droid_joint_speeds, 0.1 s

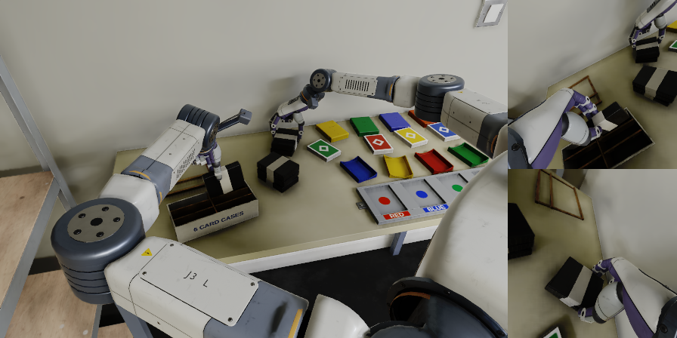R joints 80 38 -88 46 106 -48 -33, 741 -322 38, 0 0 -100, 84 54 0, 69, tips 15 7 124, 24 91 126, 7 91 125, -10 40 63, -21 40 57. L joints 93 26 -96 83 77 -55 45, 648 31 126, -11 -11 -99, -94 35 7, 17, tips 15 -30 125, 24 -62 126, 7 -61 126, -10 -43 56, -22 -42 51. Torso joints 683. Base. Camera 69 378 671, 60 -49 -63, -65 -76 -3

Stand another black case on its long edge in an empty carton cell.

[0.00, -0.01, 0.00, -0.02, 0.00, 0.00, -0.01, 0.44, 0.002, 0.015, -0.008, 0.002, -0.012, -0.005, 0.000, -0.011, -0.006, 0.000, 0.000, 0.000, 0.000, 0.000, 0.000, 0.04, -0.06, -0.15, 0.22, -0.49, -0.07, 0.41, 0.98, 0.000, 0.000, 0.000, 0.000, 0.000, 0.000, 0.000, 0.000, 0.000, 0.000, 0.000, 0.000, 0.000, 0.000, 0.000, 0.000, 0.000, 0.000, 0.00]
